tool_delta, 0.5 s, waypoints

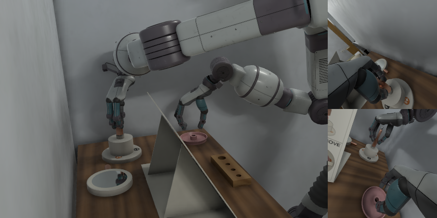R 86 482 1334, -1 100 0, -98 -1 20, 44, tips 21 26 153, 34 90 155, 9 90 154. L -191 417 1223, 1 100 -1, 20 0 98, 20, tips 22 -36 153, 34 -78 155, 9 -75 155. Base. Camera 551, -2 29 96, 100 6 0

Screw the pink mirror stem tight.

R500501500499500499501t500500500i500501500m500500500 L500501504500500552482t501484496i499509497m499506496 B500500500
